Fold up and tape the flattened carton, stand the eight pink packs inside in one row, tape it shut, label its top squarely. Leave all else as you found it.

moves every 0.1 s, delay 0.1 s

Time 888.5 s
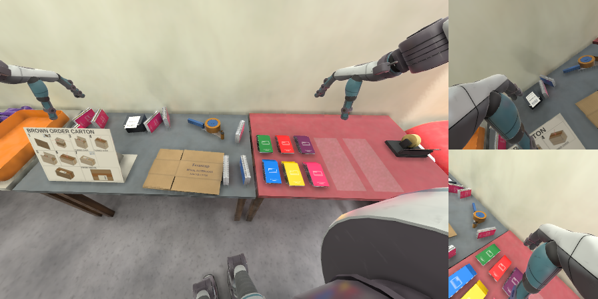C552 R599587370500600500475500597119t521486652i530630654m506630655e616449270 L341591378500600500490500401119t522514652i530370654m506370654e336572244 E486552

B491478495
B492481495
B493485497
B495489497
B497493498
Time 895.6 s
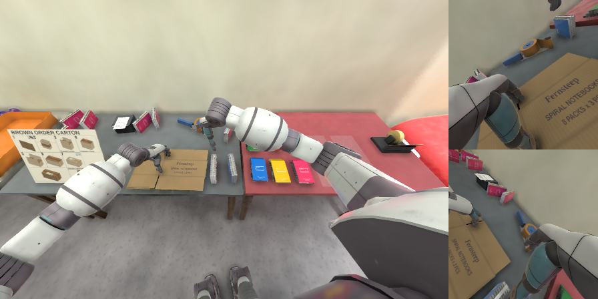C552 R478647380503600492461508591119t521486652i530630654m506630654e594611321 L409683370500600500488500401084t522493653i530389655m506388654e359615239 E486552

R488495500 L505465470506498500500t501472497i500520499m500513499
R484497499 L509475454508497500500t501474496i500519498m500512499
R480497500 L510483446510497499500t499509500i500494500m500499501
R477496502 L510486444511497499500t499515501i500491500m500498501
R475497502 L509486446510497499500t499513502i500494501m500501501
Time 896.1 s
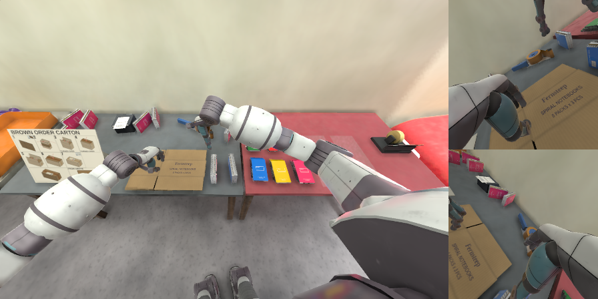C552 R471645381503600492460508591119t521486652i530630654m506630654e587612324 L412670355501599512492512401042t523467651i530408654m506401654e352611222 E486552

R470503502 L510488450509497499500t500498500i500506500m500508500
R463509503 L509490458508498499500t500494500i500510500m500511500e494489457
R455517504e459505507 L505495474t500494500i500505500m500506500
R451522504e455505505 L501499490501499500500i500505500m500505500
R449525505e454505502 Li500504500m500503500
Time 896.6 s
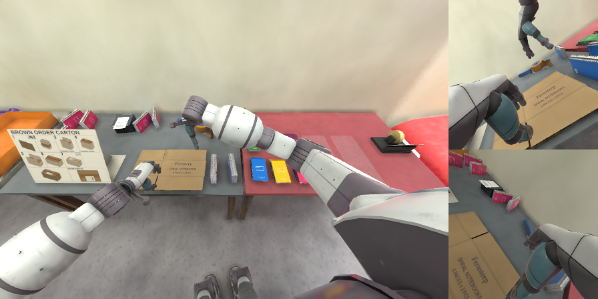C552 R454648383503600492461509591119t521486652i530630654m506630654e571613328 L416664333501596527497527404047t522476653i530408655m506408654e348606198 E486552

R450527504 Li500503500m500501500
R450525504501500500500 Lt500487498i500509498m500504499
R453523503 Lt499500500i500501500m500501500
R470515501 Lt500499500i500501500
Lt500505501i500496501
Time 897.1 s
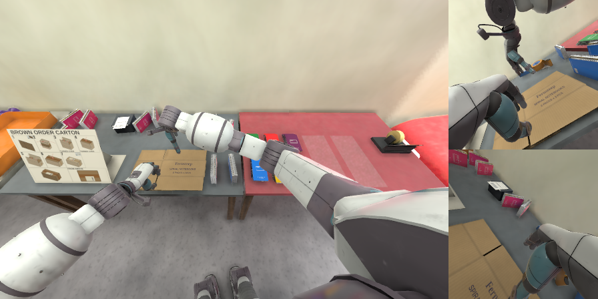C552 R428660385504600492460509591119t521486652i530630654m506630654e546615328 L416664332501596527497527404033t522467652i530415654m506412654e348607198 E486552

R501501501
hold
hold
hold
hold
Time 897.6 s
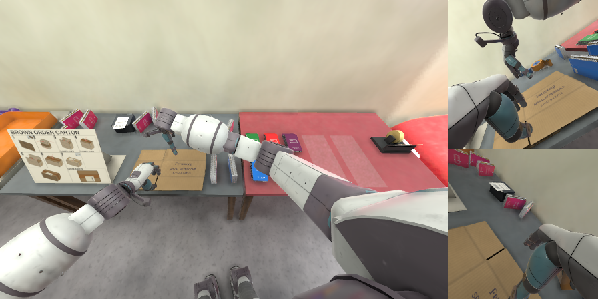C552 R425662385503600492460508591119t521486652i530630654m506630654e543616327 L416664332501596527497527404040t522472653i530412655m506412654e348607197 E486552

R500501499 L501500499
L501500499
hold
hold
hold
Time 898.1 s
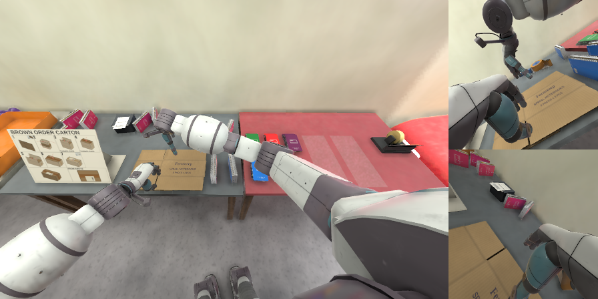C552 R425662385503600493461508592119t521486652i530630654m506630654e543616327 L416664332501596527497527404040t522472653i530412655m506412654e348607197 E486552

R501521500 L502518500
R503541500e503511491 L504535500
R505553498500499500500e504515489 L506544499
R504545500e503513490 L505537500501500500500
R502535500e500510491 L503528499
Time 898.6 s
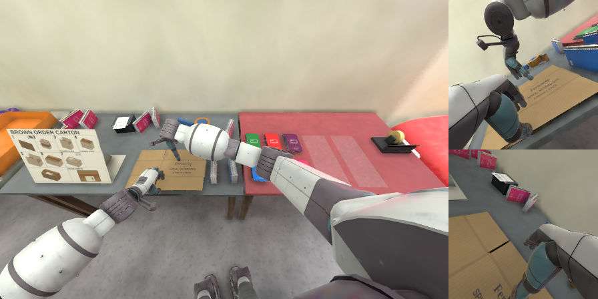C552 R427677384504600492460508591119t521486652i530630654m506630654e544620324 L418677332501596527497527404040t522472653i530412655m506412654e353613196 E486552

R501525499e499507493 L501518499
R500517499 L500511500
R500516499 L500511499
R500512499 L500508500
hold
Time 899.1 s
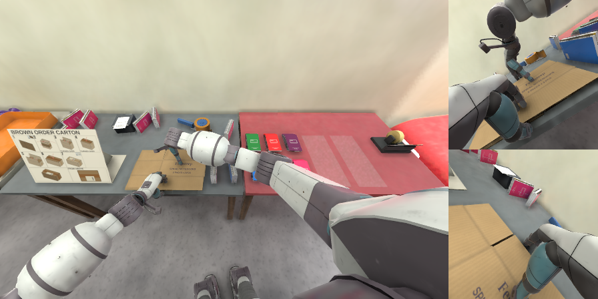C552 R427687386503600494460506591119t521486652i530630654m505629654e543623322 L418686332501596528497528404040t522472653i530412655m506412654e357618196 E486552

hold
Rm501501501
hold
L499500504
Rm501502502 L499500509
Rt501501500 L499500512
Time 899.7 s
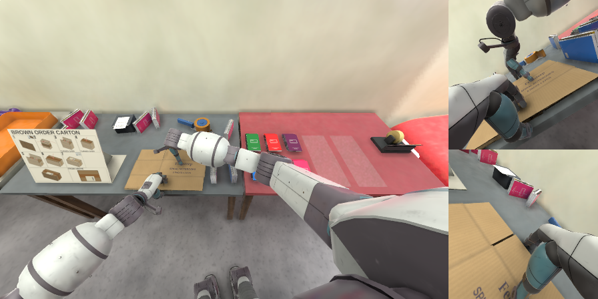C552 R426687386503600495460506591119t521486652i530630654m505630654e543624321 L418686332501596527497527404040t522472653i530412655m506412654e357618196 E486552

Rt502501500 L499501514t500498500
Rm502502501 L499502515t500494500
L499503516t500490499
R500511501 L498504515t500485499
L498504512t501480498
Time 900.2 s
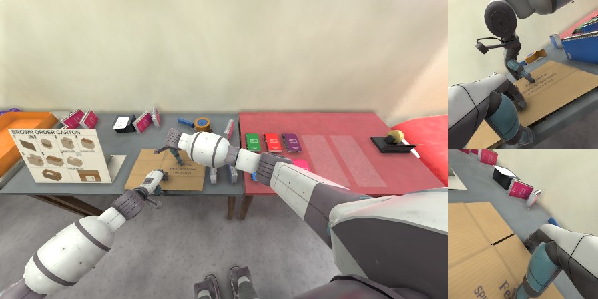C552 R427687386503600496460505591119t521486651i530630654m506631655e543624322 L418685337501597526497526403055t520487654i530412655m506412654e357619202 E486552

Lt502475498
Lt502471497
Rt502501500 Lt502468496
Lt503465495
L498500508507500500500t503462494
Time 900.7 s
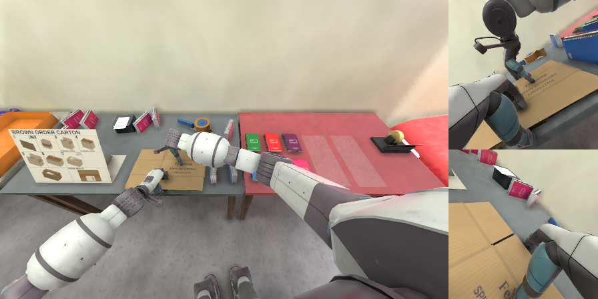C552 R427687386503600496460505592119t521486651i530630654m506630655e543624322 L418685338501597524498524403056t520488654i530412655m506412654e357619202 E486552

Rt503502501 L498493508513500500500t504460493
Rt503503501 L498488509516501499500t504457492
Rt503505501 L499484511516501499500t504454490
L499482513514501500500t504452489e514511483
Rt502505501 L500490505510500500500t500502501e513510484
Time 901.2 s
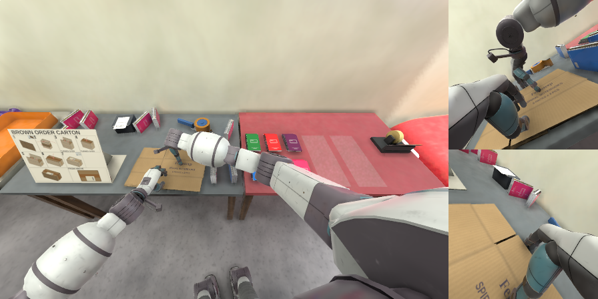C552 R427687386503600495460505591119t523487651i530630654m506629655e543624322 L418679340501591541498541409017t524449647i530412655m506412654e361622194 E486552

Rt501504501 L499487504508500500500t498523507e508506490
Rt500504501 L500486506505500500500t497527508
Rt500504501m501503500 L499487509t498518504
Rt500504501 L499488510
Rt500504501m501503500 L499495500
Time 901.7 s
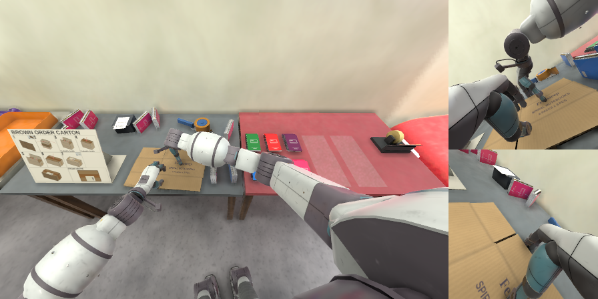C552 R427687386503600495460505592119t523488652i530630653m506629654e543624321 L418672343501587550498550413039t521470653i530412655m506412654e363624191 E486552

L500504486
Rt499504501m501504500 L499513480
L499519482
Rt499503500m501504501 L498524488
L499528493
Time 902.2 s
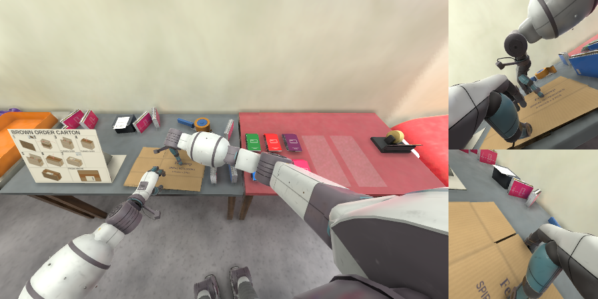C552 R427687386503600495460506592119t522489652i530630653m506630654e543624322 L418676335501587550498550413040t521472653i530412655m506412654e365624185 E486552

L499520497
Rt499504501 L500510500
Ri500499500
hold
Ri500499500
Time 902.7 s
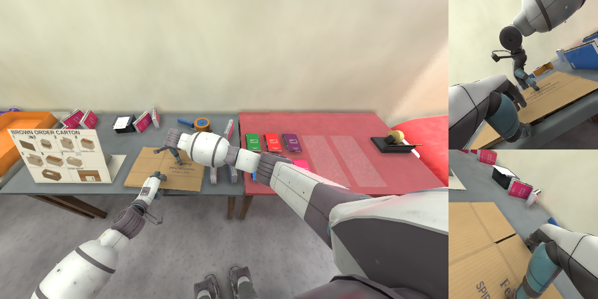C552 R427687385503600495460505592119t522488651i530630653m506630655e543624321 L418683334501587550498550413040t521472653i530412655m506412654e369627181 E486552

L499501501
Rm501505500 L499501502
L498501503
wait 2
Ri501499500
hold
Ri501498500m501505500
hold
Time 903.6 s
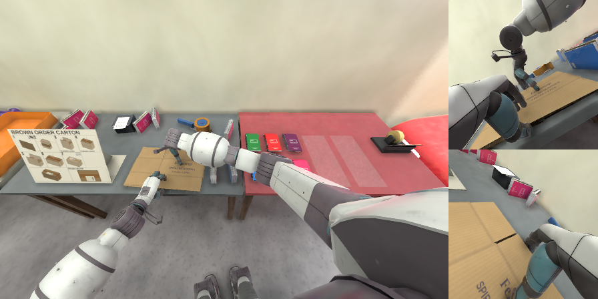C552 R427687385503600495460505592119t522489652i530630653m506630655e543624321 L418683334501587550498550413040t521472653i530412655m506412654e369627181 E486552

Ri500496501
Ri500494502
Ri500492503
Ri500490503m501506500
Ri500489503
Ri500487503
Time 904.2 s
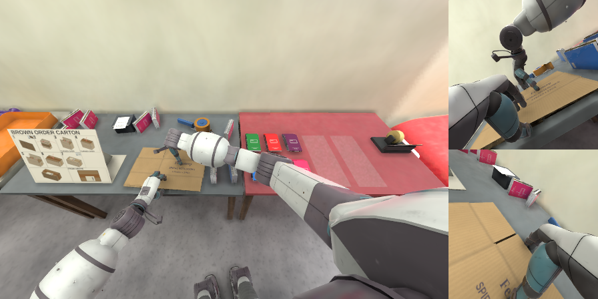C552 R427687386503600495460505592119t522488652i530627654m506630654e543624321 L418683334501587550498550413040t521472653i530412655m506412654e369627181 E486552

Rt500504501i500487503
Ri500486503
Rt500504500
hold
Rm500504500
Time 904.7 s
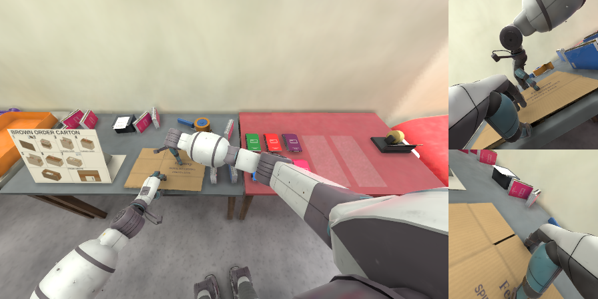C552 R426687386502600495460505592119t521488651i530623655m506631654e543624321 L418683334501587550498550413040t521472653i530412655m506412654e369627181 E486552

Rt500505502
Rt500505502
Ri499490502m500503500
hold
Ri499491502
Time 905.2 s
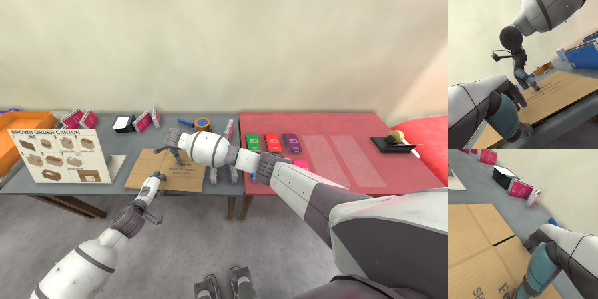C552 R426687386503600495460505592118t521488652i530620656m506631654e543624321 L418683334501587550498550413041t521472653i530412655m506412654e369627181 E486552

Rt500504500i500493501
Ri500494501
Rt501504501i500495501 Lt501500499
Rt501504501m501502501
Ri500495501
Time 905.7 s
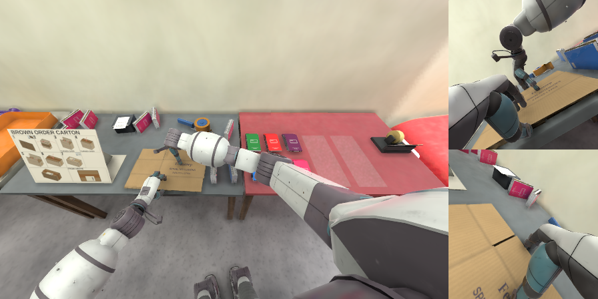C552 R426687386503600495460506591118t521488651i529620656m506632654e543624321 L418683334501587550498550413041t521473653i530412655m506412654e369627181 E486552

Ri500496501
Lt500500501
Ri500497501
Ri500497500m500501500
Ri500498500m500501501
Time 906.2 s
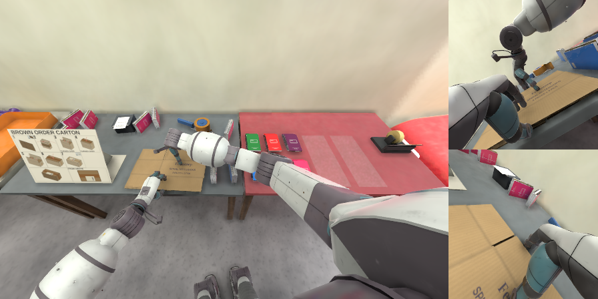C552 R426687386503600495460505591118t522488651i529621656m506632654e543624321 L418683334501587550498550413041t522473653i530412655m506412654e369627181 E486552

Ri501499500m500500501
hold
hold
Rm501499501
Ri500499500 Lt499500499
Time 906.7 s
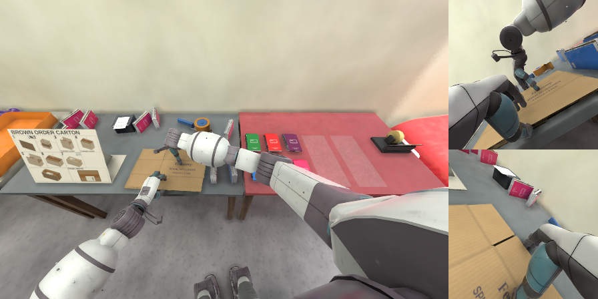C552 R426687385503600495460506591118t522489652i530622656m506632654e543624321 L418683334501587550498550413041t522473654i530412655m506412654e369627181 E486552

Rm501498501
hold
hold
Ri499498500
Rm500497501 Lt500500501
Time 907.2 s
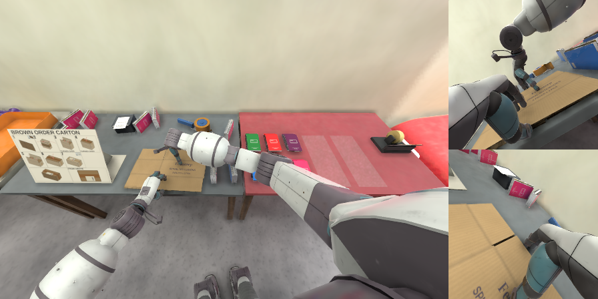C552 R427687385503600495460506591118t522489652i530622655m506632654e543624321 L418683334501587550498550413041t521473653i530412655m506412654e369627181 E486552

hold
Ri500498500
Ri500497501m501496501
Ri500496501
hold
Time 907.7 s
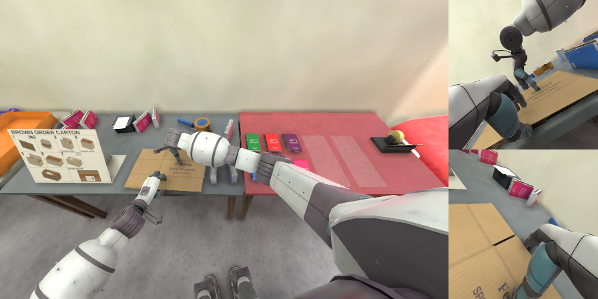C552 R427687386503600495460506591118t522488652i529621655m506632654e543623321 L418683334501587550498550413041t521473654i530412655m506412654e369627181 E486552

Ri500495501m500496502
Rm500495502 Lt501499499
Ri500495501
hold
Ri500495501
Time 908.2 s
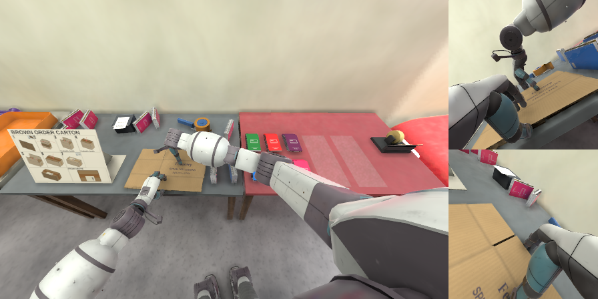C552 R426687386503600495460505591117t522488652i529620656m506631654e543623321 L418683334501587550498550413040t522472653i530412655m506412654e369627181 E486552

Ri500494501
Rm501495502
hold
Lt500500501
Ri501494501m500495502
Ri501494502
Ri501493502m500494502
hold
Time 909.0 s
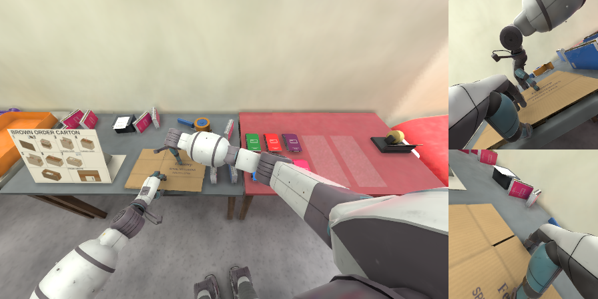C552 R426687386503600495460505591117t522488652i530619656m506631655e543623321 L418683334501587550498550413041t521473654i530412655m506412654e369627181 E486552

Ri500493501
Ri500494501
Ri500495500
Rt500504500i500495501
Lt500499499
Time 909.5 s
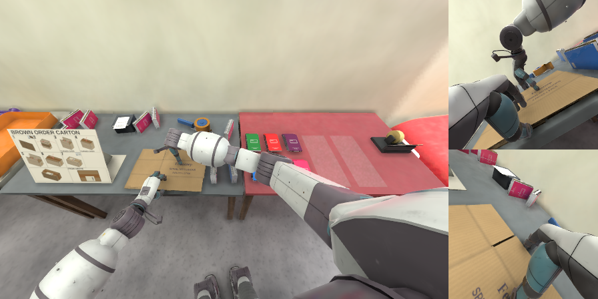C552 R426687386502600495460505591117t522488652i530619656m506631655e543623321 L418683334501587550498550413041t521473654i530412655m506412654e369627181 E486552

Ri500494502
Ri500495501
Ri500497500m500494501
Ri500498500
Ri500499500
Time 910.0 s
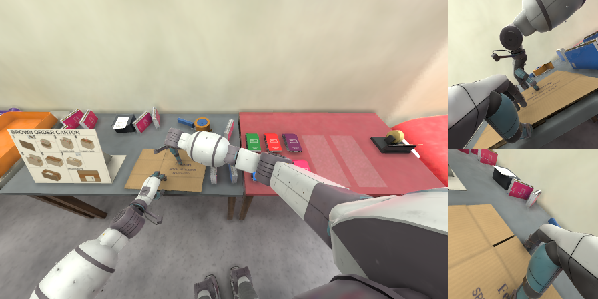C552 R426687386502600495460505591116t522488651i530619656m506630655e543623321 L418683334501587550498550413040t522472653i530412655m506412654e369627181 E486552

Ri500497501
Ri500497501
Ri500498501 Lt500500501
Ri500499500
Ri500500499
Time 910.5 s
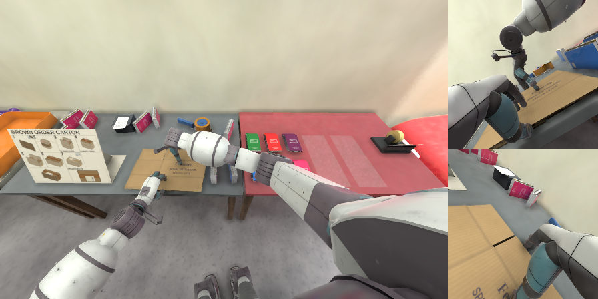C552 R426687386503600495460506591117t522488651i530621656m506631654e543623321 L418683334501587550498550413041t521472653i530412655m506412654e369627181 E486552

Ri500501499
Rt499503501i501504499
Ri501506498
Ri501507498
Rt499504500i501508497 Lt500500499
Ri501509497m501494502
Ri500507498
hold
Rt500503501
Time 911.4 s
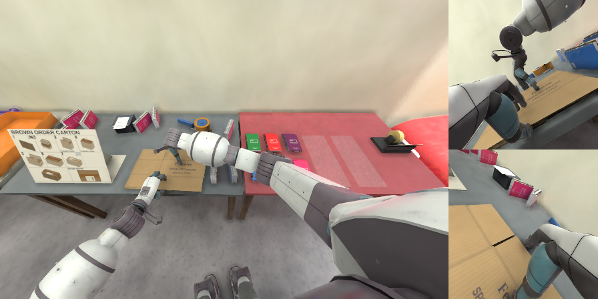C552 R426687386503600495460506591119t522489651i530626655m506631654e543623321 L418683334501587550498550413041t521472653i530412655m506412654e369627181 E486552

hold
Rm501493502
Rm501493502
Lt500500501
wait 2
Lt500499500
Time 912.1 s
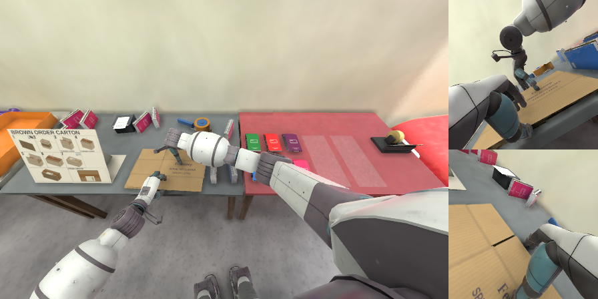C552 R426687386502600495460505591119t522488651i530630654m506630655e543623321 L418683334501587550498550413041t521473653i530412655m506412654e369627181 E486552

hold
hold
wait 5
Rt500503500 Lt500500499
hold
Rm500493501
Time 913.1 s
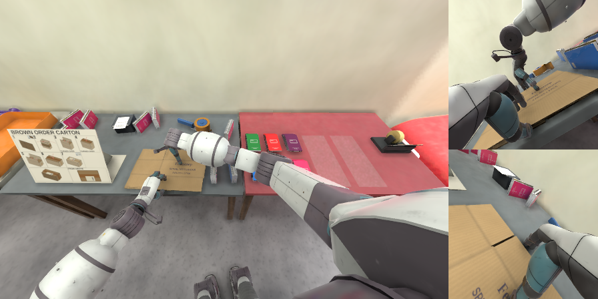C552 R426687386503600495460505591119t522488651i530630654m506631655e543623321 L418683334501587550498550413040t521472653i530412655m506412654e369627181 E486552

hold
hold
Rt501503501 Lt500500501
hold
hold
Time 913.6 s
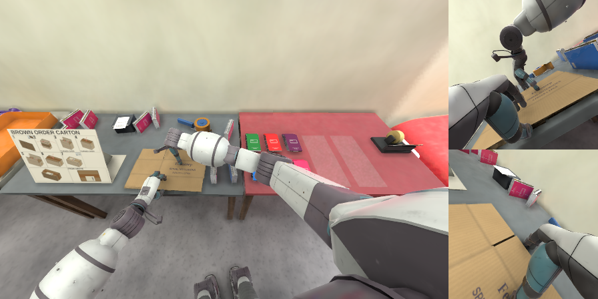C552 R426687386503600495460506591119t522488650i530630654m506631654e543623321 L418683334501587550498550413041t521473653i530412655m506412654e369627181 E486552

hold
Rm501493502
Lt500499500
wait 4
Rm501492503 Lt500499499
hold
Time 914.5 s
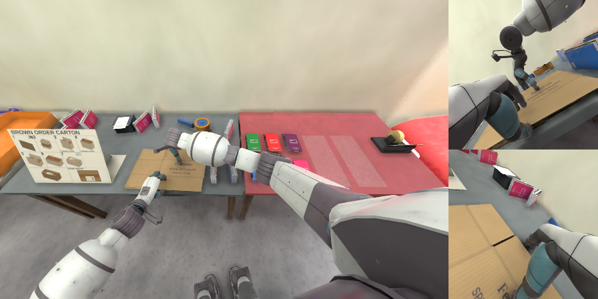C552 R426687386503600495460506591119t522488651i530630654m506631654e543623321 L418683334501587550498550413040t521472654i530412655m506412654e369627181 E486552

hold
hold
Rm500493502
hold
Rm500493501
Lt500500501
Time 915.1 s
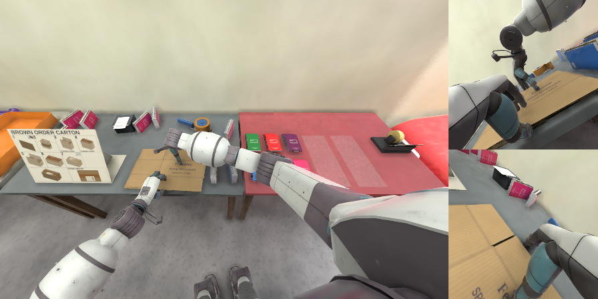C552 R426687386502600496460505591119t522488651i530630654m506630655e543623321 L418683334501587550498550413040t521472653i530412655m506412654e369627181 E486552

hold
hold
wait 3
Lt500500499
hold
hold
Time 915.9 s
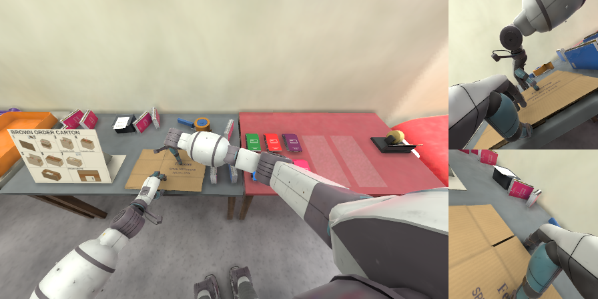C552 R426687386503600495459505591119t522488651i530630654m506630655e543623321 L418683334501587550498550413040t521472654i530412655m506412654e369627181 E486552

hold
Rm501493501
hold
hold
hold
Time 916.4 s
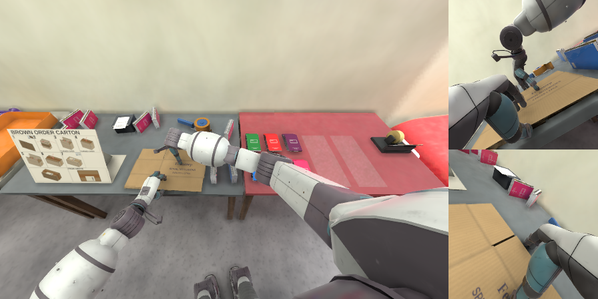C552 R426687386503600495459506591119t522488651i530630654m506630654e543623321 L418683334501587550498550413041t521472653i530412655m506412654e369627181 E486552

L498503504494501500500t500500501
L496504506487502500500e463472537
Rm500492502 L494503508483503501500
L493505507483503501500t500499500
L496504506489502500500
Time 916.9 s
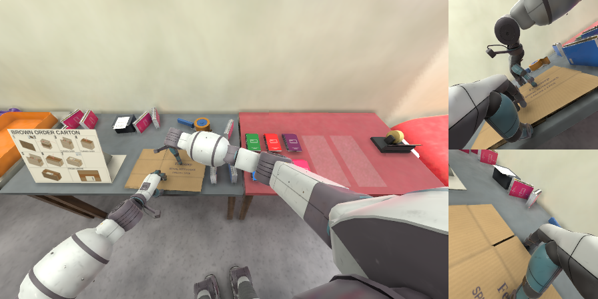C552 R426687386503600495460506591119t523488651i530630654m506630654e543623322 L417684335501593537496537407042t522473654i530412655m506412654e358619193 E486552

L498502506t499499499
L500502507t499498499
L500502509
Rm501493502 L500502510
L500502510500500500500t500494500
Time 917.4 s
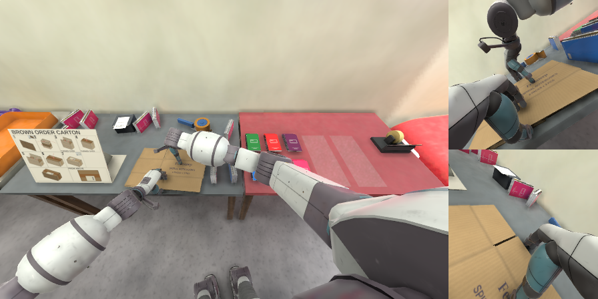C552 R426687386503600495460506591119t522489651i530630654m506631654e543623322 L416685338502596528494528404044t521476653i530412655m506412654e354615201 E486552

L500503508t500492500
Lt501491499
Rm500493502 Lt502488499
L499503504t502488499
Lt503487499
Rt503501500m500493502 L500503505t503486499
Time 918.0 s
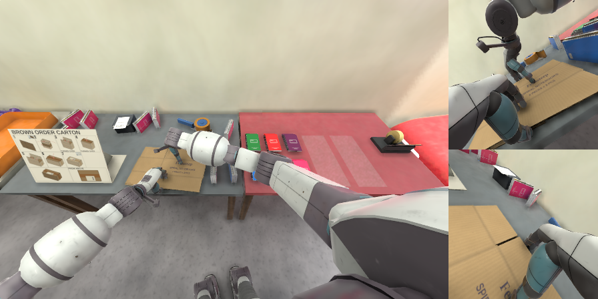C552 R426687386503600495460506591119t521490651i530630653m506630655e543623322 L416685339502596526494527404046t520477654i530412655m506412654e354616203 E486552

Ri500499500 L500503507t503486498
L500503508t503486498
Rt504501501i501498501 L500503508t504485498
L500503509t504484498
Rt505501501 L500503509t504483498
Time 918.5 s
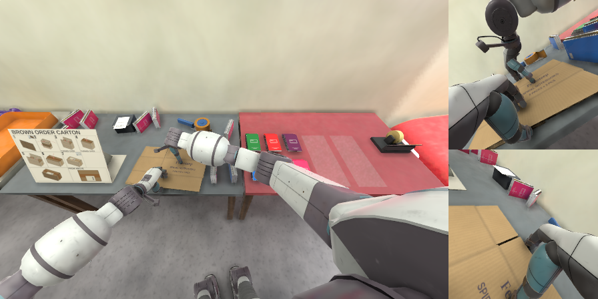C552 R427687387503600495459506591119t520490651i529630653m506629655e543623322 L416685340502596526494526404045t520477654i530412655m506412654e354616204 E486552

Ri502497501m499495501 L501503509t504482497
Rt505500500 Lt505481497
Ri503496502 Lt505480497
Rt505500500i503495502m498496501 L500503507t506478497
Lt506477496
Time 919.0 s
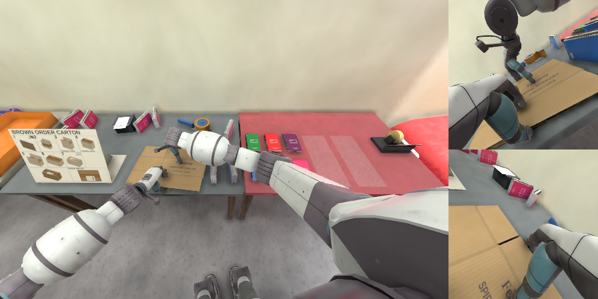C552 R427687387503600495460506591119t521491651i529632653m507629655e543623322 L416685341502597526494526404046t520477654i530412655m506412654e354616205 E486552

Ri503493503
L500498506506500500500t505477496
Ri503491504m497497501 L501492506511500499500t505477495
Ri503490504 L501487506513500499500t504476495
Ri503489504m497499501 L501484507514500499500
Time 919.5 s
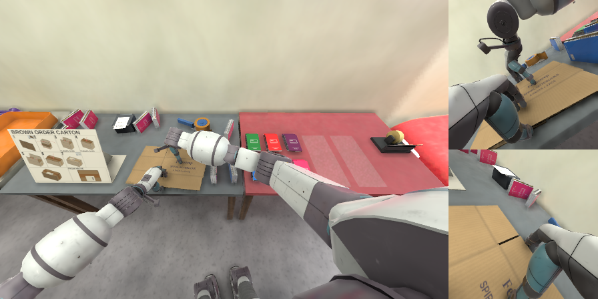C552 R427687387503600495460506591119t522490651i529634652m506628655e543623322 L416684341502595531494531405044t522476654i530412655m506412654e356617201 E486552

Ri503486505 L501484508513500499500t503476495
Ri504484505m498500500 L501485508511500499500t503475495
Ri504483505 L500485511508500500500
Ri504482506m499501500 L500486513506499500500
Ri503481506 L500486514t503475494e502504506
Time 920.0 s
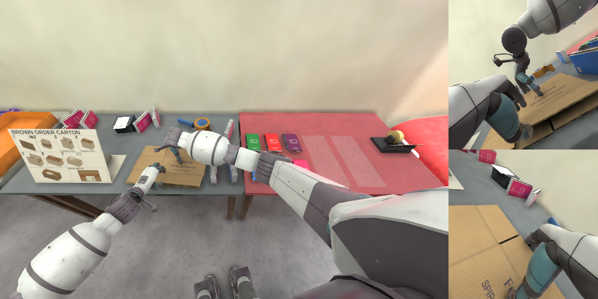C552 R427687387503600495460506592119t523491651i530636651m505628655e543623322 L417676342503588547494547412042t522474654i530412655m506412654e360621193 E486552

Ri503479507m499502501 L501488514503500499500
Ri503478507 L500496505
Ri503477507 L498505489t502486497
Ri502478506m499504500 L498514478t500495499
L498518476t499502501
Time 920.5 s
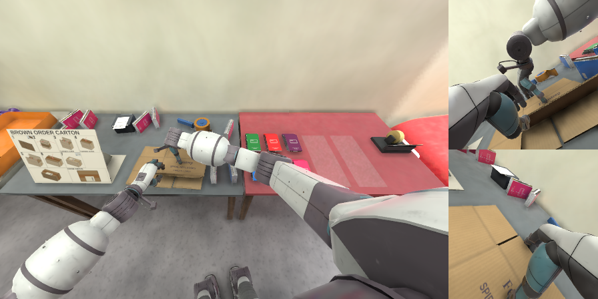C552 R427687386502600495461505592119t525488651i531631653m505627655e543623321 L416671342504587549494549413022t524454649i530412655m506412654e359620191 E486552

Rt500503501m500504500 L498523483t499506502
Ri500483504m501503500 L498528491t498509503
Rt499504501i499485503m502502500 L500523496t498510503
Ri499487503m502503500 L499512499t498510502
Rt498505501i499488503m502503500 Lt498509501
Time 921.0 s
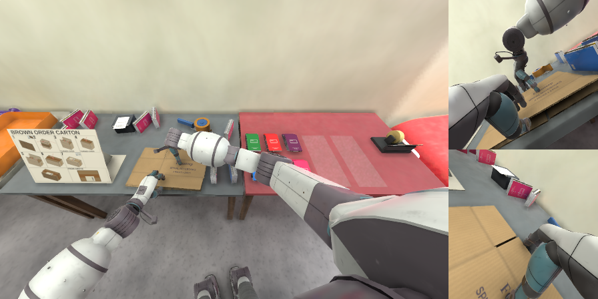C552 R427687386502600495461505592119t525486651i532625655m504630654e543624321 L416682334504587550494550414030t523462652i530412655m506412654e365624181 E486552

Ri499491502m503502500 Lt499507500
Rt498505501i498492502
Rt498505501i498493502 Lt500502500
Rt498505501i499495502m502500501
Rt498505501i500496501 L501501500
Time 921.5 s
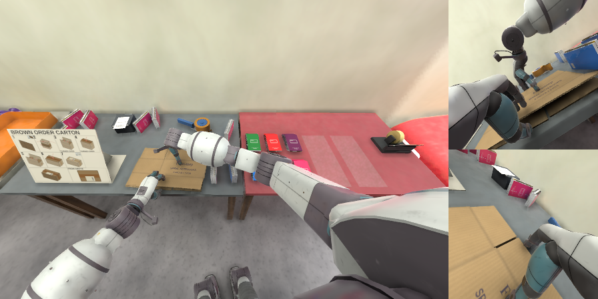C552 R426687386502600495460506592119t524487651i530624656m506632654e543624321 L416682334504586550495550414040t521472653i530412655m506412654e366624181 E486552

Rt497505501i500497501
Ri500498500m502498501
Ri500498500
Ri500499500m502497501
Rt496504500i500501500m501496501
hold
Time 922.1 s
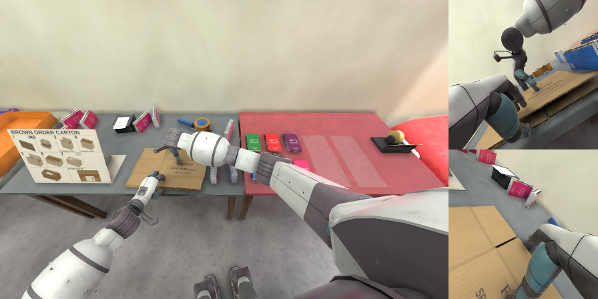C552 R426687386502600495461506592119t524487651i530624655m506633654e543624321 L416682334504586550495550414041t521472653i530412655m506412654e366624181 E486552

Ri500502499
Ri500502499m502495502
Rt496504501i500502499m502494502
Ri500504499m502493502
Rt496504501
Ri500505498m502493502
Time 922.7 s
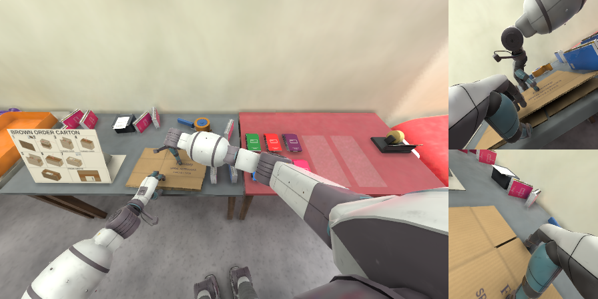C552 R426687386502600495461506592119t523488651i529626655m506633654e543624321 L416682334504586550495550414041t521472653i530412655m506412654e366624181 E486552

Rt495504500m502492502
Ri500502499
Rm502491502
Ri501504499
Ri501505498m501490502
